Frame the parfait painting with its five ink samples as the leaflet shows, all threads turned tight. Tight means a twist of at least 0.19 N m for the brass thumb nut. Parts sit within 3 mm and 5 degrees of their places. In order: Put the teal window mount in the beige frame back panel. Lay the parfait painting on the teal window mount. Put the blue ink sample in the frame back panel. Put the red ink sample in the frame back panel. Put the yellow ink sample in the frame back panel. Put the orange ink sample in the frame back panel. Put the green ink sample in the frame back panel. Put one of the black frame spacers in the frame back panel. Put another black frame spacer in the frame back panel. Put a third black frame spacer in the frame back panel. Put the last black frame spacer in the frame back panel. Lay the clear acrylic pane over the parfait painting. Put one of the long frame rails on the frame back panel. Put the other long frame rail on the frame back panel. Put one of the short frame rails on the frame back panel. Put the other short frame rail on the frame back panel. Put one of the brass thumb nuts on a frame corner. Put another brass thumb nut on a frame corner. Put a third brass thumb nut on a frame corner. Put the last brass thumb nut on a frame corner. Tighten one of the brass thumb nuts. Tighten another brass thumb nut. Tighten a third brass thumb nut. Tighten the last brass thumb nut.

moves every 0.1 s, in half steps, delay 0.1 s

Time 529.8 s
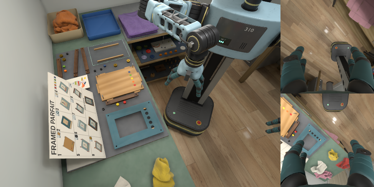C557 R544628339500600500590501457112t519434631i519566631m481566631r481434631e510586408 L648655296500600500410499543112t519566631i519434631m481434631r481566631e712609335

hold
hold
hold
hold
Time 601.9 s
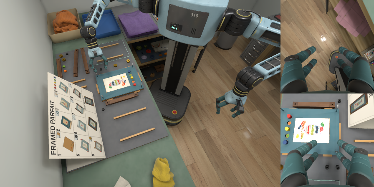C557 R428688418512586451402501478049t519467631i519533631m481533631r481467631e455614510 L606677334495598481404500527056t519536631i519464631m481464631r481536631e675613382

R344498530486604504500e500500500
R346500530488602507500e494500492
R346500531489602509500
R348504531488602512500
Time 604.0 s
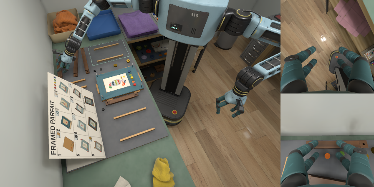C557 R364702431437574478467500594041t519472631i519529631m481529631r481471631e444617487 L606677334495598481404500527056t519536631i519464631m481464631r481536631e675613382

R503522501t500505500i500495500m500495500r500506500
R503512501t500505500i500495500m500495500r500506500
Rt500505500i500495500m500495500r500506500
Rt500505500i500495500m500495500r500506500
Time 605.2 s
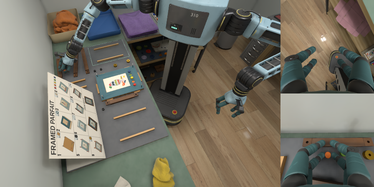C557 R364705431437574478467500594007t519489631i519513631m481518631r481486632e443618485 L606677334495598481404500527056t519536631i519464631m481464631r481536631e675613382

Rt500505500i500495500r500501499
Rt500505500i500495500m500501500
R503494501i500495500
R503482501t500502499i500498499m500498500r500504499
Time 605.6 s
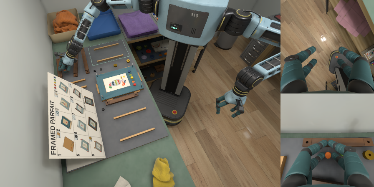C557 R364705431437574478467500594000t519494632i519508632m481519631r481486631e443618485 L606677334495598481404500527056t519536631i519464631m481464631r481536631e675613382

R504466500t500504497i500493496m500492498r500509497
R513446499500496500500t500503498i500496497m500494499r500506498
R531434496500486500500i500496498
R568428487500466500500t500502499
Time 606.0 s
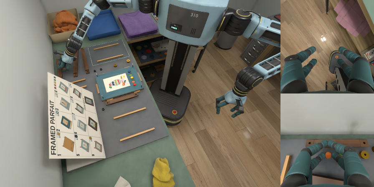C557 R366698431437574477465500594000t519495631i519508631m481518631r481488631e445616491 L606677334495598481404500527056t519536631i519464631m481464631r481536631e675613382

R606432478500446500500
R635446470500432500500
R648462466500424500500
R656480463499422498500
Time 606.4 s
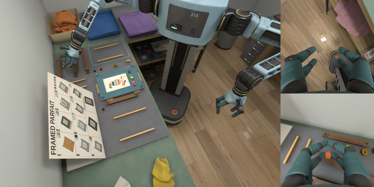C557 R386688426449574457435499576000t519495630i519508631m481518631r481488631e452613506 L606677334495598481404500527056t519536631i519464631m481464631r481536631e675613382

R658492464499420498500e539480551
R660498464499420498500e531480537
R661498466497418499500e524482527
R661498466499418498500e516488517
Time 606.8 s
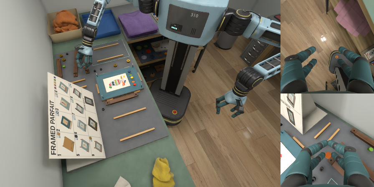C557 R413687420473575439408499539000t519495630i519508631m481518631r481488631e458610514 L606677334495598481404500527056t519536631i519464631m481464631r481536631e675613382

R661500466499418498500
R663500465499420498500
R663500465498420496500
R662500467498420496500
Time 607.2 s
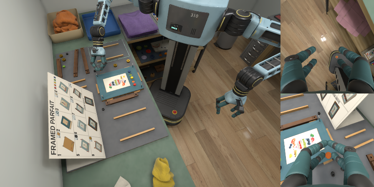C557 R441687414503575434400499494000t519495630i519508631m481518631r481488631e459609515 L606677334495598481404500527056t519536631i519464631m481464631r481536631e675613382

R658504469499420498500
R654508470499422498500
R650514470499424498500
R644526472501428497500
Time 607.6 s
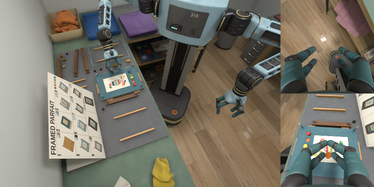C557 R467688409532574442413499451000t519495630i519508631m481518631r481488631e454611509 L606677334495598481404500527056t519536631i519464631m481464631r481536631e675613382

R629538477501434497500
R597548483500452500500
R561548490500470500500t500502499
R529534497500486500500
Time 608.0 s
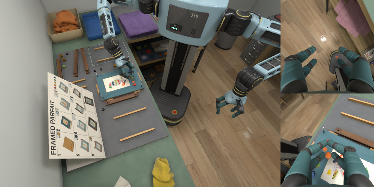C557 R486695406549575455433500426000t519495630i519508631m481518631r481488631e446616496 L606677334495598481404500527056t519536631i519464631m481464631r481536631e675613382

hold
R503504503
hold
hold
hold
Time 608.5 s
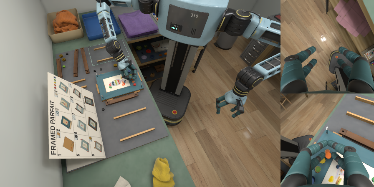C557 R487698406550575456434500425000t519495630i519508631m481518631r481488631e446616494 L606677334495598481404500527056t519536631i519464631m481464631r481536631e675613382

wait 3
R507504497i500497498
R515510494
R516514491
R514514492i500497499
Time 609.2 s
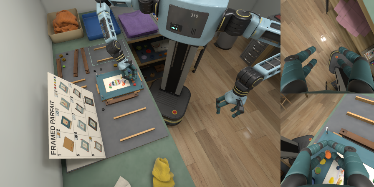C557 R489699405550575456434500425000t519495630i519508630m481518631r481488631e445617492 L606677334495598481404500527056t519536631i519464631m481464631r481536631e675613382

R509512496t500501499
R504508500
R501506502
R501504502
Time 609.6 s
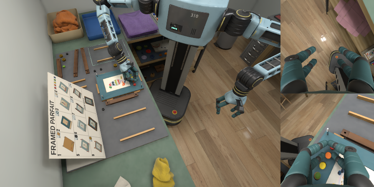C557 R490701404550575456434500425000t519494630i519508630m481518631r481488631e445618490 L606677334495598481404500527056t519536631i519464631m481464631r481536631e675613382

Rt500502500
Ri500497499
Rt500503500i500496499
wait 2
Rt500502499
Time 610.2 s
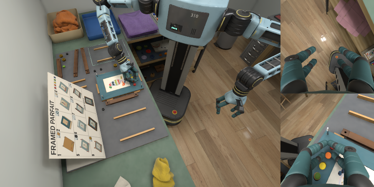C557 R490701404550575456434500425000t519495631i519508631m481518631r481488631e444618490 L606677334495598481404500527056t519536631i519464631m481464631r481536631e675613382

Rt500498499i500500499m500497499r500501499
Rt500490500i500508500m500500499r500496499
Rt500485500i500513500m500503500r500492500
Rr500492500
hold
Rt500497500r500497500
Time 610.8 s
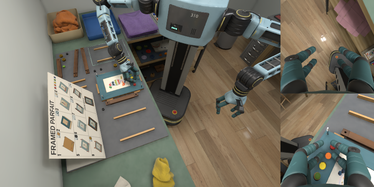C557 R490701404550575456434500425019t519482631i519517631m481520631r481481631e444618490 L606677334495598481404500527056t519536631i519464631m481464631r481536631e675613382

hold
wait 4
R501488502t500488500i500512500m500512500r500488500
R497476503
R479462507500508500500m500511500r500490500
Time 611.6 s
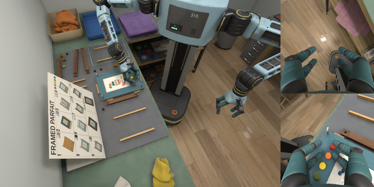C557 R490700404550575456434500425035t519474631i519525631m481525631r481474631e445618491 L606677334495598481404500527056t519536631i519464631m481464631r481536631e675613382

R456454514500520500500
R417458524500536500500
R383466536500552500500e546476589 Le499498498
R355478543500562500500e554482588
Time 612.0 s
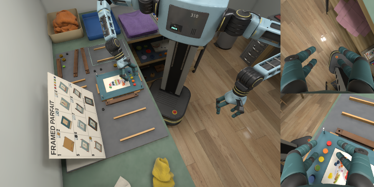C557 R481693406544575450425500434049t519467631i519532631m481533631r481468631e449613502 L606677334495598481404500527056t519536631i519464631m481464631r481536631e675613382

R345486545498566501500
R343494546498568501500
R342498546500568500500
R342500546500568500500
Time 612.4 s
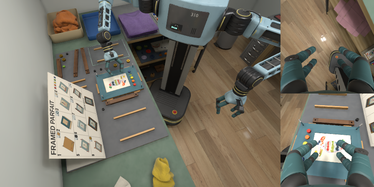C557 R454691413522574437406500467049t519467631i519533631m481533631r481467631e457611513 L606677334495598481404500527056t519536631i519464631m481464631r481536631e675613382

R341500549501568502500
R341500549501570502500
R341500549501570502500e497492497
R341500549501570502500e492494490
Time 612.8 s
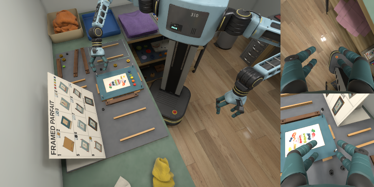C557 R430691420499574433400501501049t519467631i519533631m481533631r481467631e459610515 L606677334495598481404500527056t519536631i519464631m481464631r481536631e675613382

R342500546499568503500e483492479
R342500548499568503500e474490468
R342500548501568502500e468494459
R344502547501568502500
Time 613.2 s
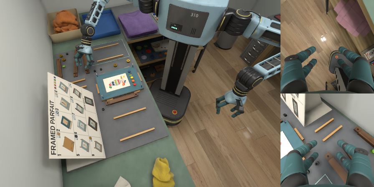C557 R399691428471574440411501545049t519467631i519533631m481533631r481467631e455609511 L606677334495598481404500527056t519536631i519464631m481464631r481536631e675613382

R346504547501568502500
R352510544501566502500
R362518542501562502500
R387528536502550504500
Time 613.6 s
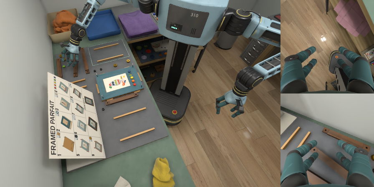C557 R372692436451575456434501575049t519467631i519533631m481533631r481467631e449612501 L606677334495598481404500527056t519536631i519464631m481464631r481536631e675613382

R419534525502536504500
R456526514
R481514506
hold
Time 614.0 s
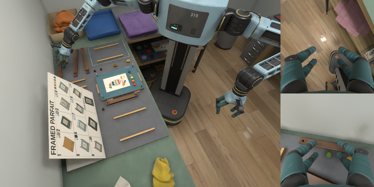C557 R359697440442575467450500587049t519467631i519533631m481533631r481467631e446616494 L606677334495598481404500527056t519536631i519464631m481464631r481536631e675613382

hold
hold
hold
hold
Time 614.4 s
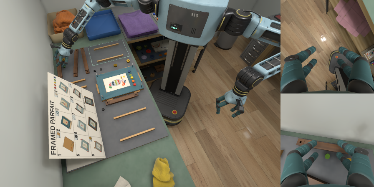C557 R358698441442574467451500587049t519467631i519533631m481533631r481467631e446616493 L606677334495598481404500527056t519536631i519464631m481464631r481536631e675613382

hold
R503516503498502501500t500505500i500495500m500495500r500505500
R506534504
R506542504t500505500m500495500r500505500
R503534503t500505500i500495500m500495500r500505500
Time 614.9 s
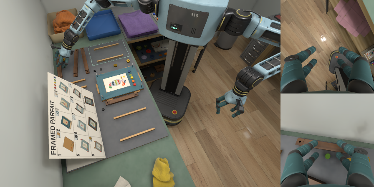C557 R359701441441574467451500587042t519471631i519529631m481530631r481471631e445617491 L606677334495598481404500527056t519536631i519464631m481464631r481536631e675613382

R503522501t500505500i500495500m500495500r500505500
R501512502t500505500i500495500m500495500r500505500
Rt500505500i500495500m500495500r500505500
Rt500505500i500495500m500495500r500505500
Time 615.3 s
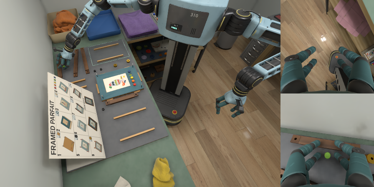C557 R359705441441574467451500587031t519477631i519524631m481524631r481476631e445619490 L606677334495598481404500527056t519536631i519464631m481464631r481536631e675613382

Rt500505500i500495500m500495500r500505500
Rt500505500i500495500m500495500r500505500
Rt500505500i500496500m500495500r500505500
Rt500505500i500496500m500495500r500505500
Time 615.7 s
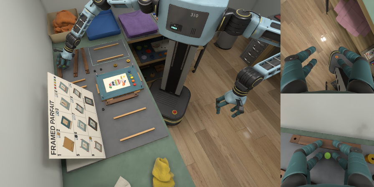C557 R359705441441574467451500587020t519483631i519519631m481519631r481481631e445619490 L606677334495598481404500527056t519536631i519464631m481464631r481536631e675613382

Rt500505500i500496500m500495500r500505500
Rt500505500i500496500m500495500r500505500
Rt500505500i500496500m500499500r500500499
R503498501t500505500i500496500r500500499
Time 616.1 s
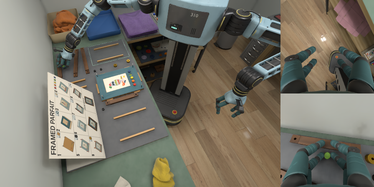C557 R359705441441574467451500587009t519489631i519514631m481516632r481485632e445619490 L606677334495598481404500527056t519536631i519464631m481464631r481536631e675613382

Rt500505500i500496500m500500499
Rt500505500i500496500
R503492501i500496500r500500501
R503480501i500496500r500500501
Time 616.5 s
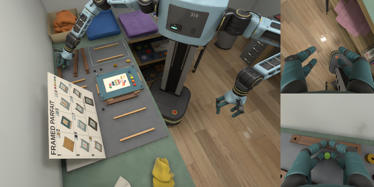C557 R359705441441574467451500587000t519495631i519510631m481516631r481484631e445619490 L606677334495598481404500527056t519536631i519464631m481464631r481536631e675613382

R511464500500496500500i500495500r500500501
R530454494500486500500t500503498i500496498m500495498r500505498
R564452488500470500500t500506497i500492496m500490497r500510496
R606458480500448500500t500503499i500497498m500495499r500506498
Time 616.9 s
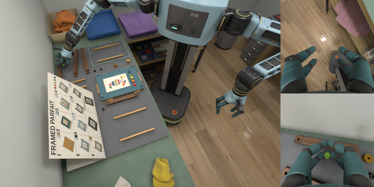C557 R361700440443574465448500585000t519495631i519508631m481515631r481484631e446615496 L606677334495598481404500527056t519536631i519464631m481464631r481536631e675613382

R638468473500432500500t500503499e543468582 Le499500498
R658478469500422500500
R668488467499418498500i500496498m500495498r500504498 L503500501
R672496465498414496500
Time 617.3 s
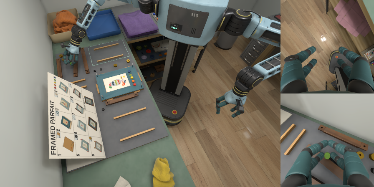C557 R384695436459574447420499560000t519496631i519509631m481515631r481485631e454610509 L606677334495598481404500527056t519536631i519464631m481464631r481536631e675613382

R671498464497414497500
R671498464497414497500
R670498466497414499500
R669498469499414498500
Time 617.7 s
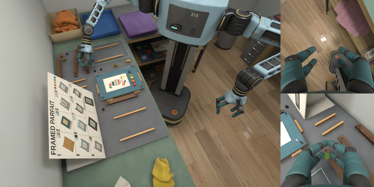C557 R413695430489574434401499516000t519496631i519509631m481515631r481484631e461614517 L606677334495598481404500527056t519536631i519464631m481464631r481536631e675613382

R667498470499416498500
R665498470499416498500t500502499i500497499m500496499e496508495
R666500472498416496500e488510488
R662500474501418497500
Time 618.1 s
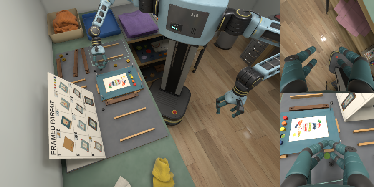C557 R442695425521574437405499468000t519496631i519509631m481515631r481484631e461615518 L606677334495598481404500527056t519536631i519464631m481464631r481536631e675613382

R660502474501420497500
R654506475501422497500
R640510478499428498500
R614514483499442498500
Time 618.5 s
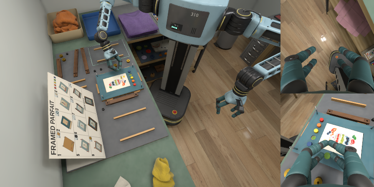C557 R466695422545575451426500433000t519496631i519509631m481515631r481484631e457615513 L606677334495598481404500527056t519536631i519464631m481464631r481536631e675612382

R580514490499458498500
R543510495
hold
hold
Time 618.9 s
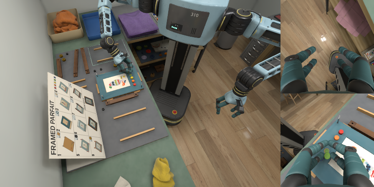C557 R482697420557574465448500415000t519496631i519509631m481515631r481484631e450615503 L606677334495598481404500527056t519536631i519464631m481464631r481536631e675612382

hold
Ri500497498
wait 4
R508504499
R515510494
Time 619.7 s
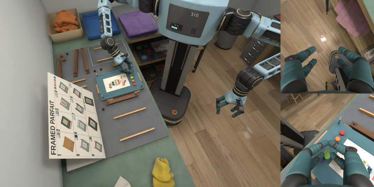C557 R482698420558574465448500414000t519496631i519509630m481515631r481484631e450615503 L606677334495598481404500527056t519536631i519464631m481464631r481536631e675612382

R518516492
R515516494
R510514498
R504510500
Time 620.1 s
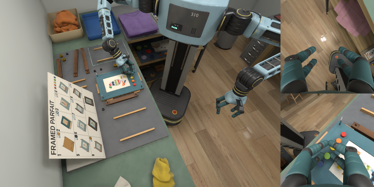C557 R485700418558574465448500414000t519496631i519509630m481515631r481484631e448615500 L606677334495598481404500527056t519536631i519464631m481464631r481536631e675612382

hold
Ri500496499
hold
R501500502
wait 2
Rt500500499i500498499m500497499r500504499
Rt500493501i500504500m500500499r500500499
R500500500t500485500i500510500m500505500r500496500
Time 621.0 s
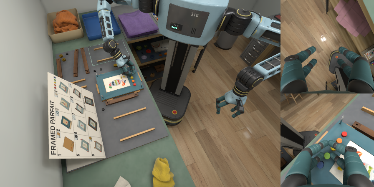C557 R485701418558574465448500414000t519495630i519509631m481515631r481484631e448615499 L606677334495598481404500527056t519536631i519464631m481464631r481536631e675612382

Rt500485500i500512500m500506500r500495500
Rt500489500i500509501r500495501
hold
hold
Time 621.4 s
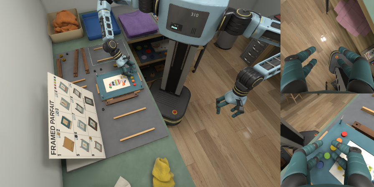C557 R485701418558574465448500414024t519480631i519520631m481521631r481479631e448615499 L606677334495598481404500527056t519536631i519464631m481464631r481536631e675612382

Ri500501500
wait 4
R501488502t500489500i500511500m500511500r500489500
R497476503
R480470508
R459474515
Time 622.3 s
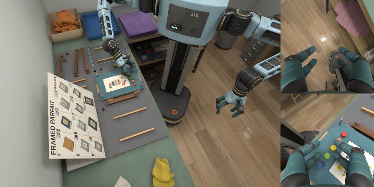C557 R485699418558574465448500415043t519470631i519529631m481529631r481471631e449615501 L606677334495598481404500527056t519536631i519464631m481464631r481536631e675612382

R424482525
R396488532
R377492538
R370496541501498502500
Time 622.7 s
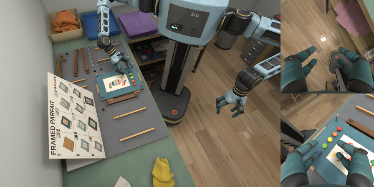C557 R471696422558574465448500415047t519468631i519532631m481532631r481468631e451615505 L606677334495598481404500527056t519536631i519464631m481464631r481536631e675612382

R368498542
R368500542
R374504540
R381506537
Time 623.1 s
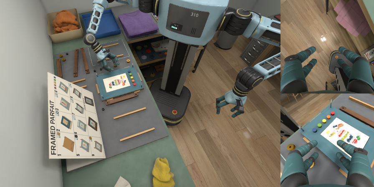C557 R449696429558574466449500414047t519468631i519532631m481532631r481468631e450614503 L606677334495598481404500527056t519536631i519464631m481464631r481536631e675612382

R402510530
R427512522
R460510512
hold
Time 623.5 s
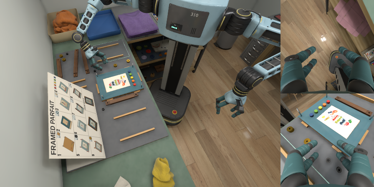C557 R432697434558574466449500414047t519468631i519532631m481532631r481468631e447615496 L606677334495598481404500527056t519536631i519464631m481464631r481536631e675612382

R497502503
R501500502
hold
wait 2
R502518504t500505500i500495500m500495500r500505500
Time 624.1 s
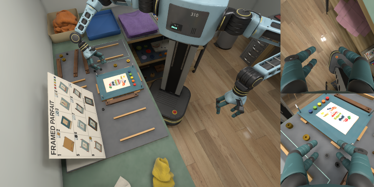C557 R431698434557574466449500414047t519468631i519532631m481532631r481468631e447615496 L606677334495598481404500527056t519536631i519464631m481464631r481536631e675612382

R502536504
R502542504t500505500i500495500m500495500r500505500
R501536502t500505500i500495500m500495500r500506500
R501522502t500505500i500495500m500495500r500506500
